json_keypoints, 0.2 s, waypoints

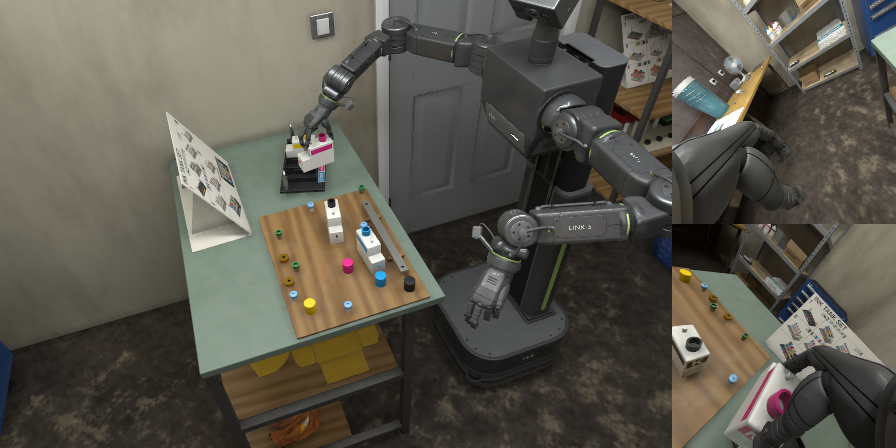R 595 -275 223, 0 1 -100, 99 13 0, 79, tips 12 -7 104, 21 86 105, 5 83 106, -9 36 47, -19 36 42. L 469 484 234, 0 0 -100, -83 -56 0, 39, tips 13 -14 104, 20 -65 105, 5 -65 105, -8 -34 56, -18 -33 50. Base. Camera 894 1025 1127, -18 -70 -69, -95 31 -7
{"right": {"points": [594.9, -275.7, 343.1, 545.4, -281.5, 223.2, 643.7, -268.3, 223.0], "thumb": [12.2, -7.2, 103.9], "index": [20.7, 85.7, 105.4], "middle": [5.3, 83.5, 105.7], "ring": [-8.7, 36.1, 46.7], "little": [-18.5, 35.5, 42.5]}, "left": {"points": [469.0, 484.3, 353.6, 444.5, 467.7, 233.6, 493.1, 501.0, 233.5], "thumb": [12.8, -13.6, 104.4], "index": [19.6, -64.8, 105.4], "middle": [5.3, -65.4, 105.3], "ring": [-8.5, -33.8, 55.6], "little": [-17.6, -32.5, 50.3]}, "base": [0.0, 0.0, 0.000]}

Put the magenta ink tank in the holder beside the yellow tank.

{"right": {"points": [603.7, -352.5, 343.0, 561.5, -348.9, 222.9, 646.3, -356.4, 223.1], "thumb": [15.4, 37.8, 101.9], "index": [18.7, 66.8, 107.5], "middle": [5.1, 65.5, 104.4], "ring": [-8.9, 35.4, 47.3], "little": [-17.9, 34.6, 42.5]}, "left": {"points": [468.5, 485.3, 353.4, 444.0, 468.8, 233.4, 492.5, 501.8, 233.3], "thumb": [12.9, -14.1, 104.5], "index": [19.6, -64.2, 105.5], "middle": [5.3, -65.5, 105.3], "ring": [-8.6, -33.9, 55.6], "little": [-17.3, -32.5, 50.4]}, "base": [0.1, -0.1, 0.000]}
